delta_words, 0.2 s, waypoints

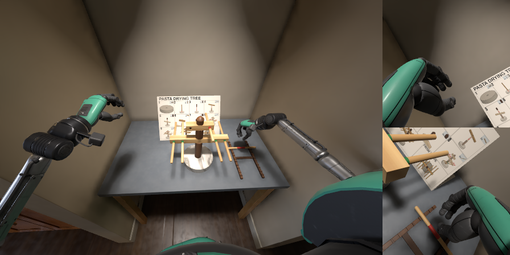R 294 523 508, 0 100 -1, -44 0 90, 13, tips 15 33 124, 24 61 125, 6 61 125, -10 40 66, -21 39 60. L -265 270 400, 20 63 75, -3 77 -63, 20, tips 15 -30 125, 21 -64 125, 4 -64 125, -12 -65 122, -28 -67 109. Base. Head -15 40. Camera 672, 0 67 75, 100 -1 0

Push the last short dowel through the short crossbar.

R right 14 down 37 away 15 cw 10 tipright 1 open 1t500501500i500500500m500499500r500500500l501500500 L right 0 open 1t500501500i500499500m500500500l500500500 B500500500
